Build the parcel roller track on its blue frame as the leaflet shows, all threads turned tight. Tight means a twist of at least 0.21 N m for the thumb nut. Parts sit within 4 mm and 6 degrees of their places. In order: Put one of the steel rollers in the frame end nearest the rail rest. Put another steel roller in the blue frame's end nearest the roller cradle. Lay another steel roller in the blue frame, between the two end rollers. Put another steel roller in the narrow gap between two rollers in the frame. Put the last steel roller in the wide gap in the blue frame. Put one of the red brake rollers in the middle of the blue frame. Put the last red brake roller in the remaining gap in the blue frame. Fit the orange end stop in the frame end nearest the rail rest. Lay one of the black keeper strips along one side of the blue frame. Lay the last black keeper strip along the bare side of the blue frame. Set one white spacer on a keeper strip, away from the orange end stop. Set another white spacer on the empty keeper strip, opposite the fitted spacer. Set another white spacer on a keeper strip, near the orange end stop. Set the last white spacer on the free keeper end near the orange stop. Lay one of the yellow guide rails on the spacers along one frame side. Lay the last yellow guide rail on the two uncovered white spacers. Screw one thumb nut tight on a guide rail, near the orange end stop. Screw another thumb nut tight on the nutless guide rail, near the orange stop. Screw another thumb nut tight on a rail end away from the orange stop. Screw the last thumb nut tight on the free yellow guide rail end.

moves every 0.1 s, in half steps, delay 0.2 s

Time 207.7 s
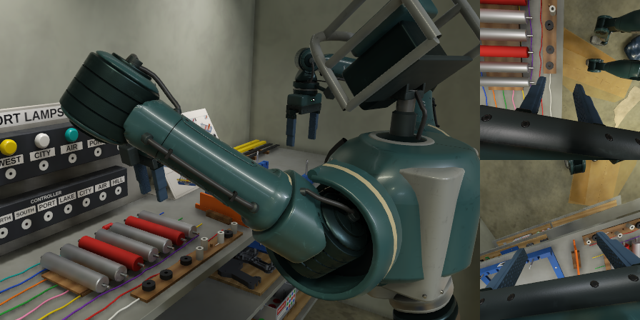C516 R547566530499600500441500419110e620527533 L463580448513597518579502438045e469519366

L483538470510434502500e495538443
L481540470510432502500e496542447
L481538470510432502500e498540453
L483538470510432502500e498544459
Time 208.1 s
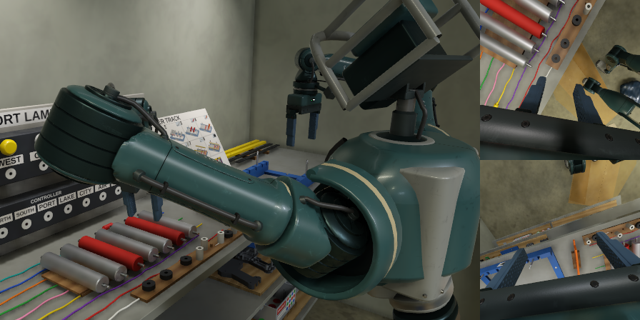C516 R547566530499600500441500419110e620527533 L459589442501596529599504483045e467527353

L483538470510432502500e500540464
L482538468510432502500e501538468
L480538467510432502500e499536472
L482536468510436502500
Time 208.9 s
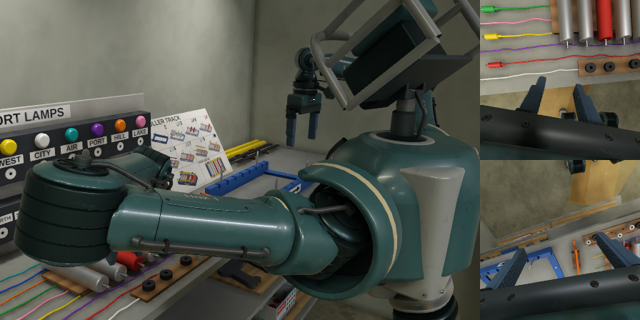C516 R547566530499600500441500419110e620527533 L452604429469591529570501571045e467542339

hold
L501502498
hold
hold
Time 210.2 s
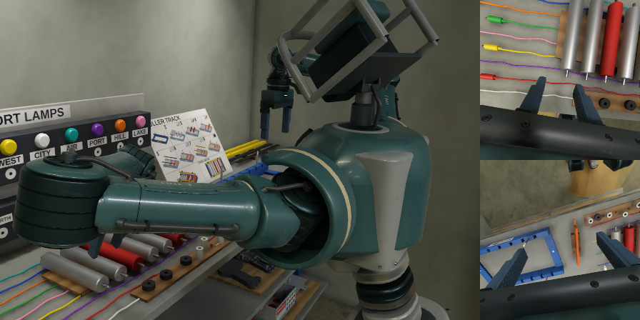C516 R527566551499600500445500417110e603527555 L437606443464590525556500583045e458545353

B545480513
B536484510
B524489507
B511495504
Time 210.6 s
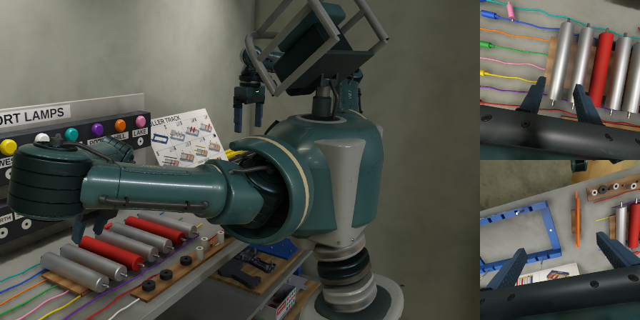C516 R509566569499600500449500414110e584527578 L424607458463590523553500585045e448545369

hold
L503498499
hold
hold
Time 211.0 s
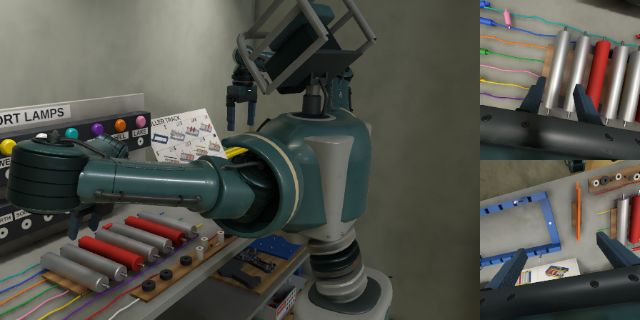C516 R505566573499600500450500414110e578527584 L421606460462590523552500586045e446545374

hold
hold
R493506489498512499460e490504503
R484512479496528499460e481504506
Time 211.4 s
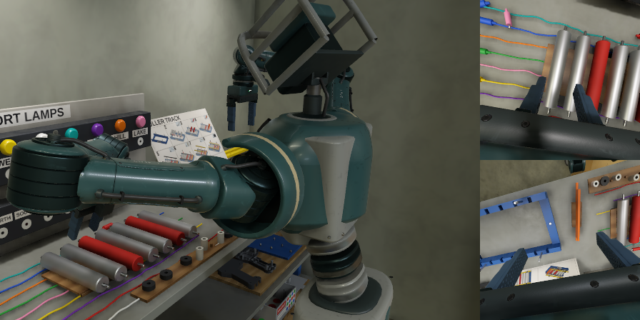C516 R505566573499600500450500414110e578527584 L421606460462590523552500586045e446545373

R476520466494544498460
R471524458492554499460
R465528449490562498460
R462530446488568498464e462494499
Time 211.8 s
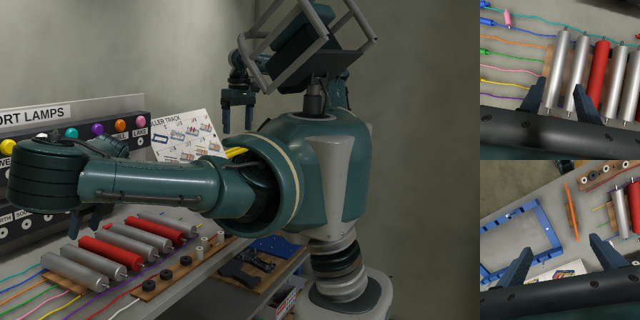C516 R501569567500600497430498428085e575527584 L421606460462590523552500586045e446545374

R460532445488570498500
R460530445488572498500
R460530445488572498500
R460530445488572498500e465478485
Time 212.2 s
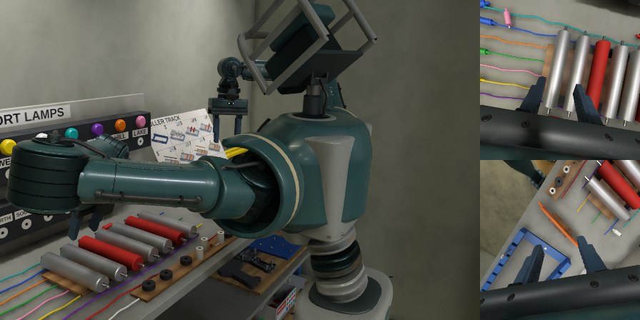C516 R493576556498599489405495471049e567525584 L421606460462590523552500586045e446545374

R460532447490570498500e462486488
R460530447490570498500e460496494
R458530446489570500500
R457530448490572503500
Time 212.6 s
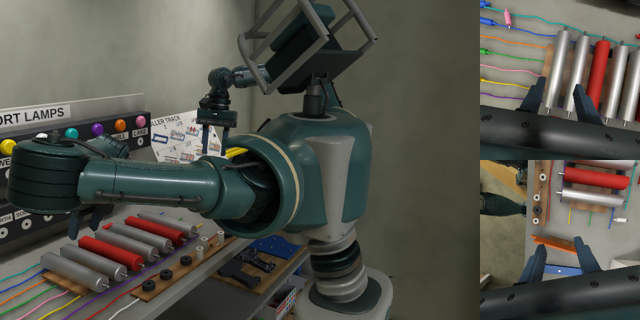C516 R484583544492598483403496523045e559521581 L421606460462590523552500586045e446545374

R456530450494572506500
R456530450495572509500e459476472
R456530450496572511500e454472462
R458530453498572512500e447470453
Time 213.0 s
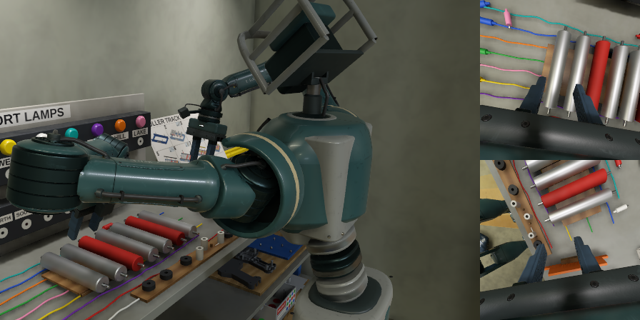C516 R475589533481597484428497569045e550517578 L421606460462590523552500586045e446545374

R459528453498570512500e440466442
R458530453496570511500
R459530453496572511500
R459530455496572511500
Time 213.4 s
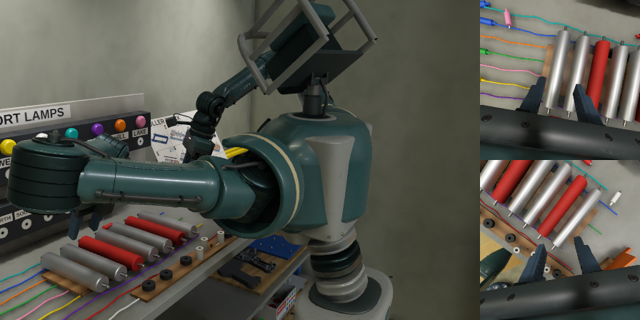C516 R466596522467594496472495596045e539511568 L421606460462590523552500586045e446545374

R461528456498572512500
R461532456498570512500
R462546457497560509500e434514400
R466562458497544508500e427546444
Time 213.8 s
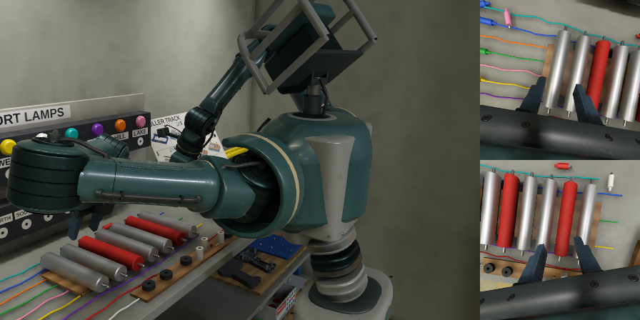C516 R457602512462592513524497597045e524503545 L421606460462590523552500586045e446545374

R474566465498526506500e431562484
R482558474499512504500e445562506
R490534486e469540508
R498512495
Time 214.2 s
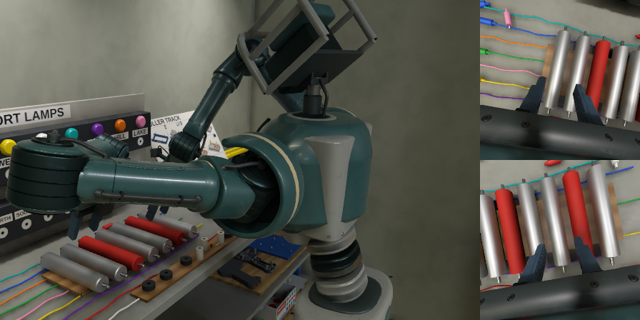C516 R451615504463590522550500587045e509511531 L421606460462590523552500586045e446545374

hold
hold
R486520510e486528522
R472538518e474558544
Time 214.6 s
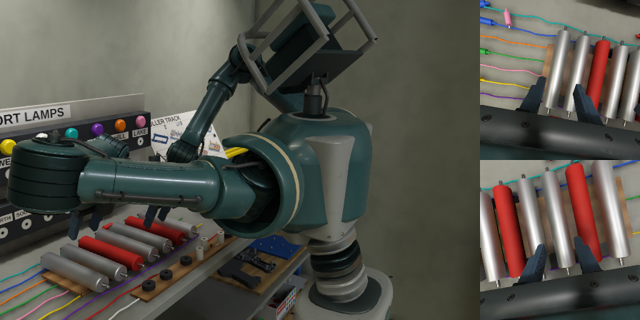C516 R450618503462590522551500586045e505516532 L421606460462590523552500586045e446545374

R467546520e474566544
R470542519e479560535
R475538516e483552528
R478534513e487542519
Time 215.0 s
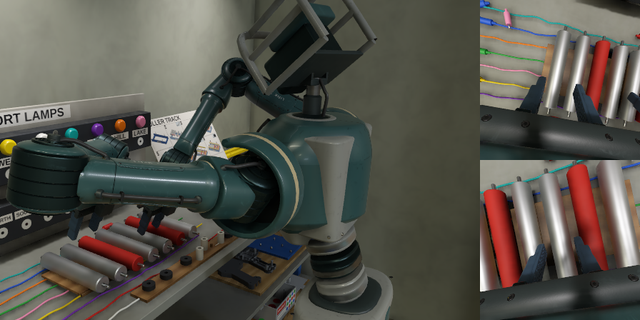C516 R444625507462590522551500586045e501526539 L421606460462590523552500586045e446546374

R479532511
R479528511e490534509
R487518506
R497506503
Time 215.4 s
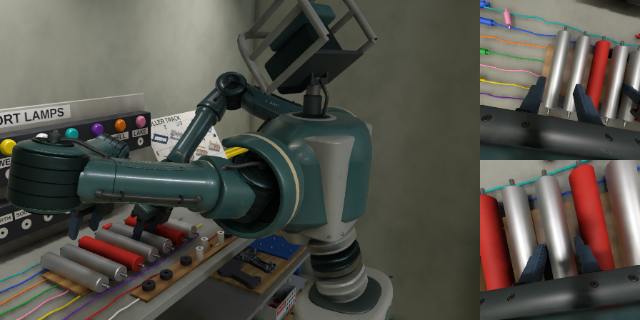C516 R439633509462590522551500586045e497535542 L421606460462590523552500586045e446545374

R500500500500500500480
hold
hold
hold
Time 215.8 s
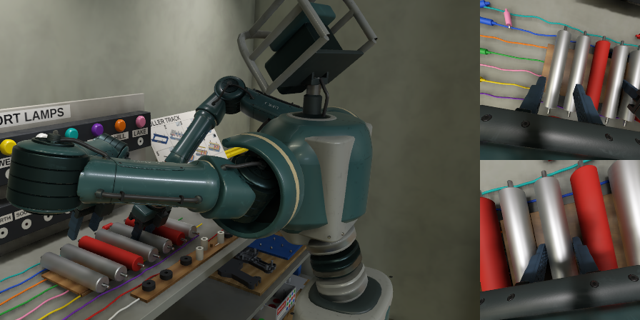C516 R438634510462590522551500586038e497538544 L421606460462590523552500586045e446545374

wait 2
R500466500
R502432501
R502402505
R508394513
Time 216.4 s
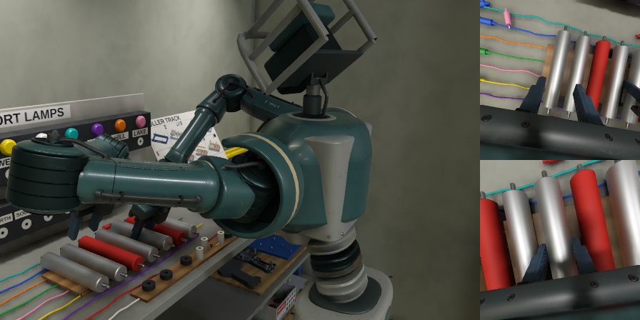C516 R438630510462590522551500586037e497537544 L421606460463590523552500586045e446545374

R522402533
R537422556e563448550
R552452574e572460560
R562476586e575476568
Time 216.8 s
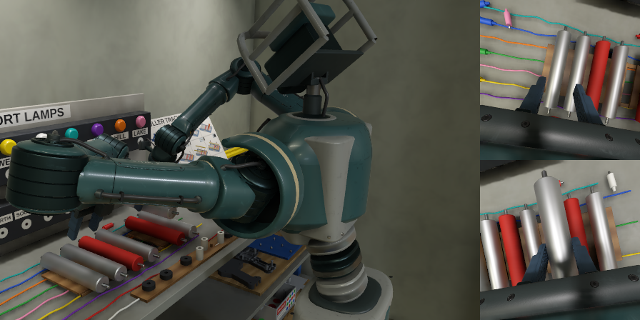C516 R442609515462590522551500586037e506525550 L421606460463590523552500586045e446545374

R565492591e579488571
R564498593e582496568
R565502591e588516574
R565500590e595546585
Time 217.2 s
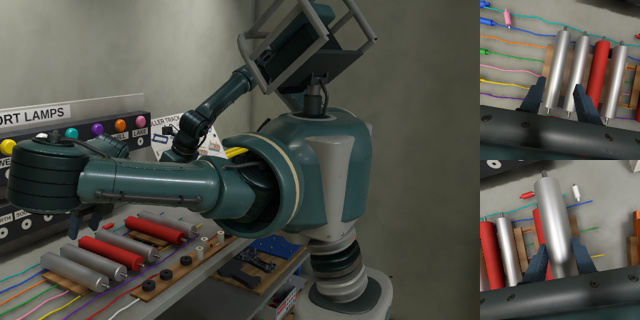C516 R455604534462590522551500586037e522519564 L421606460462590523552500586045e446545374

R565500591e604560584
R565500591e610568572
R565500591e616570557
R565500590e619568541
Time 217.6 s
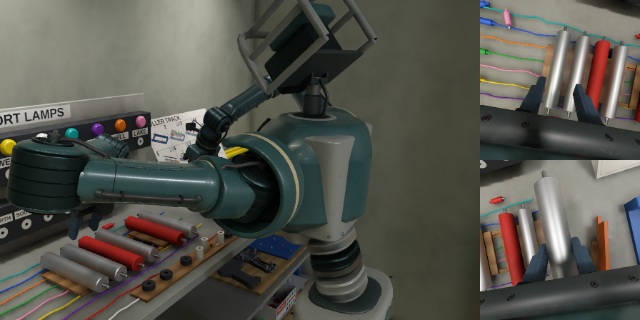C516 R469604553462590522550500586037e543527582 L421606460463590523552500586045e446545374

R565498591500500500500e619566524
R565500591e615570512
R565498591
R563498591
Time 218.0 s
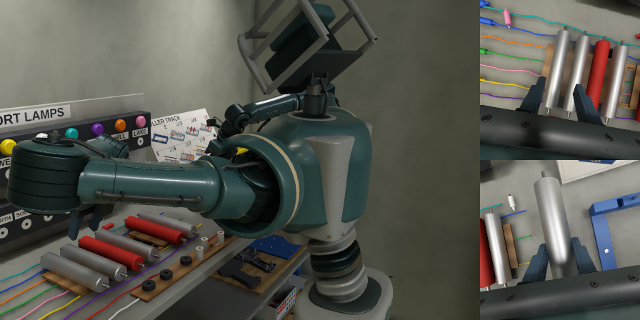C516 R483605573462590522550500586037e568542591 L421606460463590523552500586045e446545374

R563498591
R565498591
R565498591
R563498591
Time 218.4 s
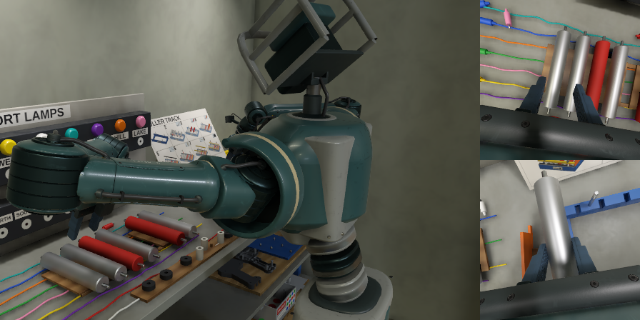C516 R497605593462590522551500586037e590555589 L421606460463590523552500586045e446545374

R563500591
R565500591
R563498591e528528480
R562498593e517524487
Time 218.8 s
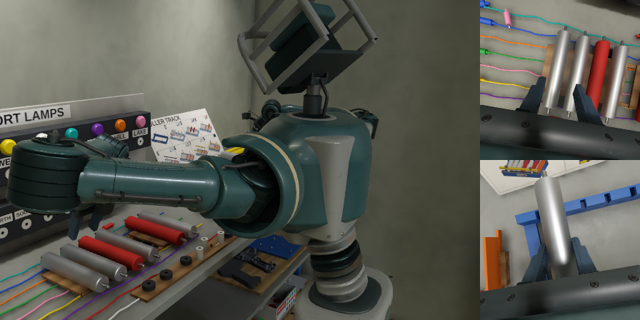C516 R511605613462590522551501586037e603564584 L421606460463590523552500586045e446545374

R563498591
R565498591
R565498591
R563498591
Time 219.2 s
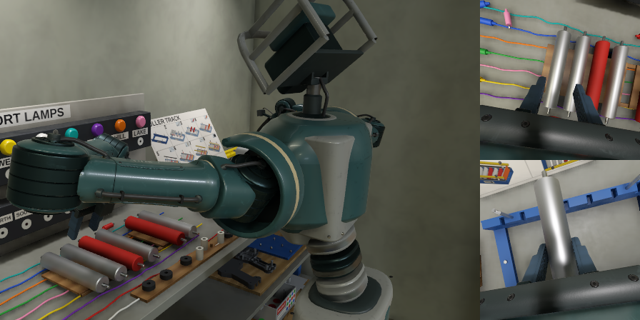C516 R524605633462590522551501586037e607569581 L421606460462590523552500586045e446545374

R563498591503498499500
R565498591
R563502591
R559514585
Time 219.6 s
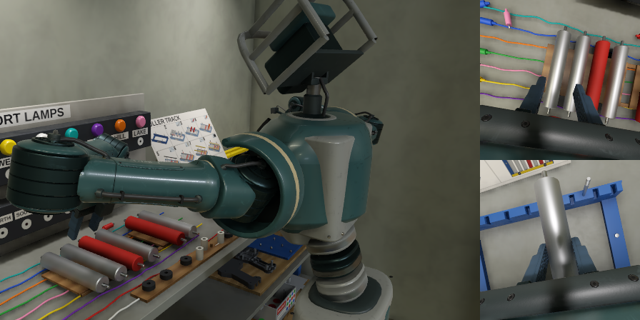C516 R538605653462590522550500587037e606567582 L421606460462590523552500586045e446545374

R546540568
R530564545
R516576521
R506570506
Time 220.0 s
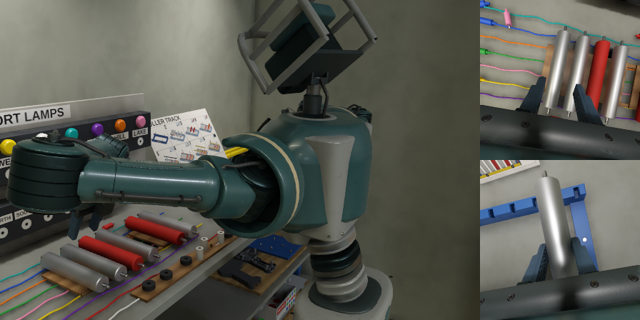C516 R549611669462590522550500587037e599561586 L421606460462590523552500586045e446545374

R501544498
hold
hold
hold
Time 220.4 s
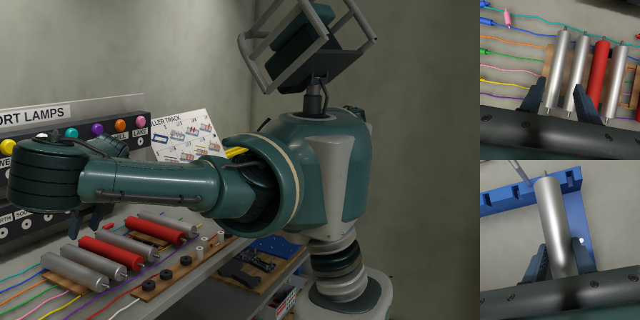C516 R551623670462590522550500587037e595561588 L421606460462590523552500586045e446545374

R500498500
hold
R497500501
R495502502501500503500
R493504502
R498506499
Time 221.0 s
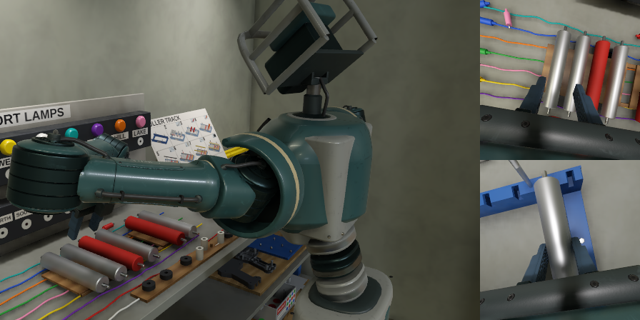C516 R550623671462590522550500587037e595561588 L421606460462590523552500586045e446545374

R498508499
R500510500
R500510500
R500508500
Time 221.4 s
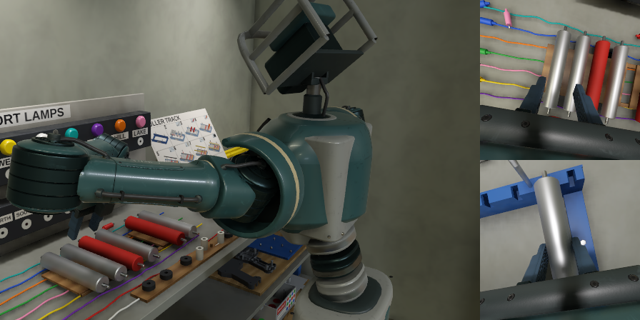C516 R550625671461589523550500587037e594562588 L421606460462590523552500586045e446545374

R500508500
R500510500
R500510500
R501510498
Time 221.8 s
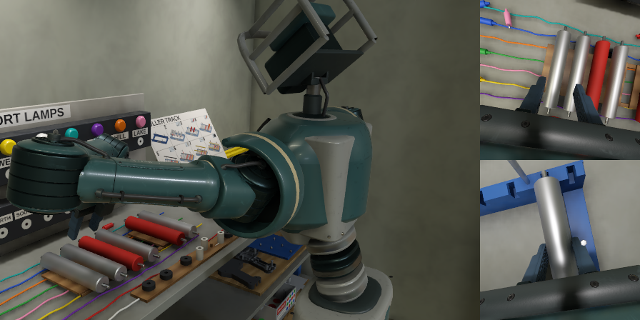C516 R550628671461589523550500587037e593562588 L421606460462590523552500586045e446545374

R503510499
R500510500
R500508500
R500508500
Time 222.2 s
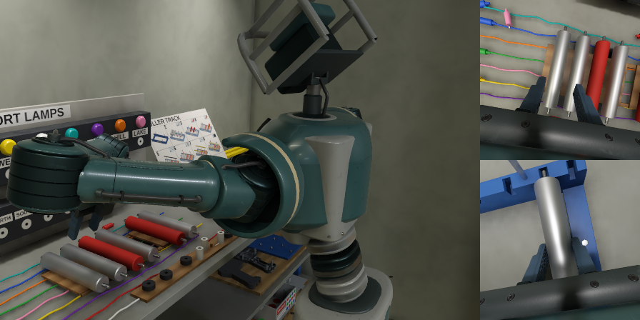C516 R550630671461589523550500587037e593562589 L421606460462590523552500586045e446545374

hold
hold
R501498498
hold
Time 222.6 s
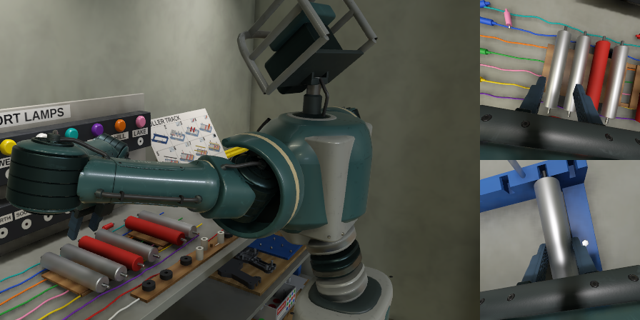C516 R550631671461589523550500587037e592562589 L421606460462590523552500586045e446545374

R500498500
hold
hold
hold
R500500500500500500510 L506520489
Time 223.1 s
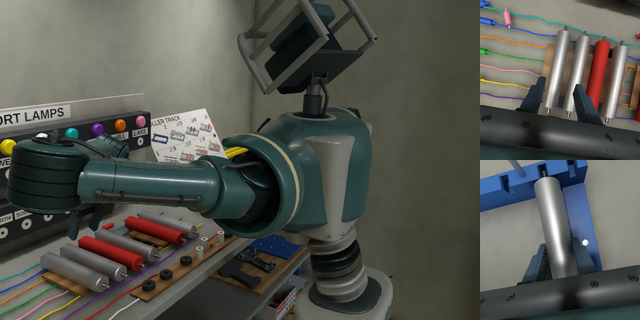C516 R550631671461589522550500587037e592562589 L421606460462590523552500586045e446545374

R500496500500500500507 L509542480500498500500
R501468498 L509556482
R500436500 L503556491e497530497
R500412500 L502536494e497524501
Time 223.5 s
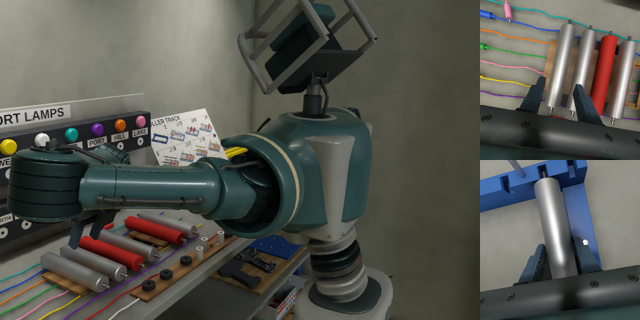C516 R550630670462590522550500587044e592562589 L422612458462590522551500586045e446548372

R495402496501496498500 L501512498
R477412487500484494500
R453432477498470487500
R427462465499456478500
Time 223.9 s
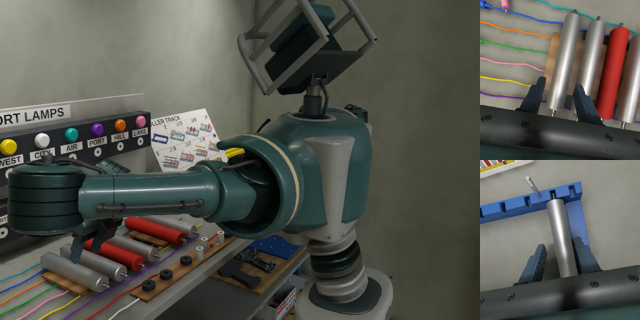C516 R549611670462590522548499588044e596561587 L423618457462590522551500586045e446552371

R414486456501446475500
R408500450501440475500
R409502452501438475500
R407500451501438475500
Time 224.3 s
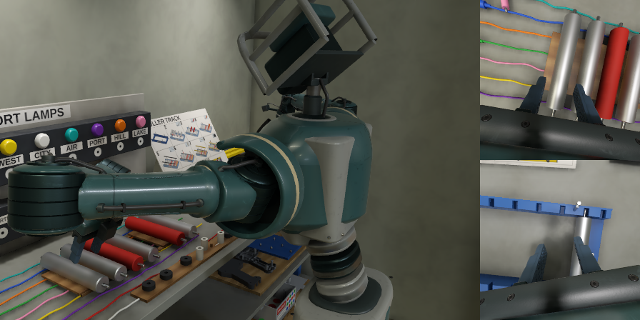C516 R533604662471595510515494599044e588556590 L423618457462590522551500586045e446552371

R409498452501440475500
R416498457501444475500
R424498464500450477500
R440498472500460483500
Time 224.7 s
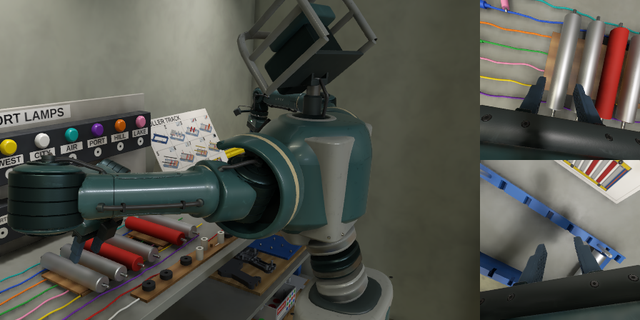C516 R514604651487599502468494595044e571552593 L423618457462590522551500586045e446552371

R459500479500472489500
R481500489500486494500
hold
hold
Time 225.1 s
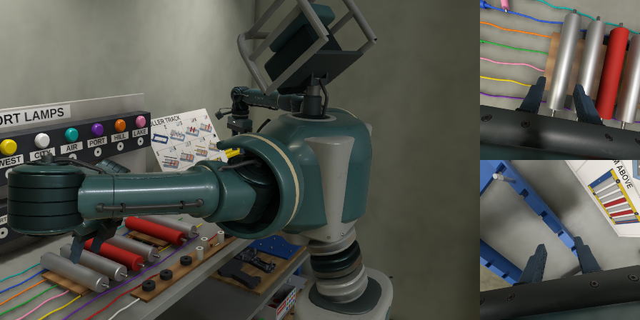C516 R502604646499600500444500583044e556550592 L423618457462590522551500586045e446552371

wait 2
L488520510
L476538519
L471546521
L474542520
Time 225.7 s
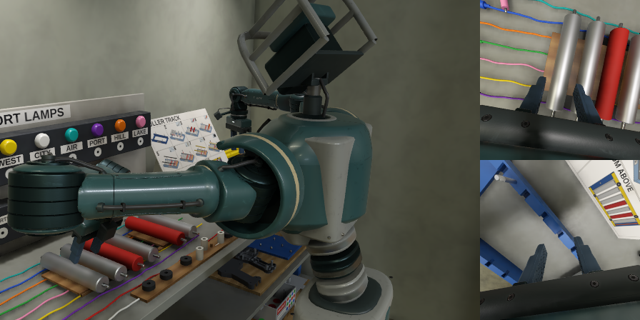C516 R502604645499600500444500583044e555550592 L422620458462590523551500586045e445552373

R500500500 L476538519
L477532515
L479530511
L481528510
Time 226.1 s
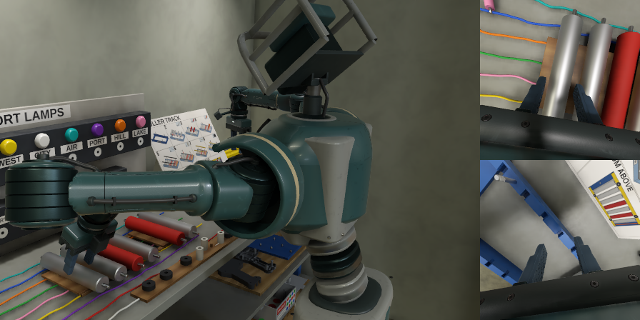C516 R502604646499600500444500583044e555550592 L416629462463590522551500586045e440554379

L487518506
hold
hold
L500500500500500500479
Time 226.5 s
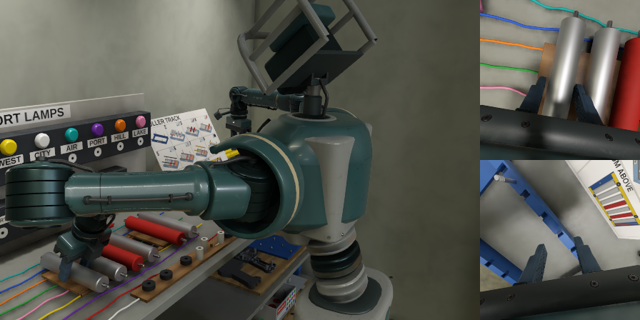C516 R502604646499600500444500583044e555550592 L412634465463590522551500586045e438556383

hold
hold
hold
hold
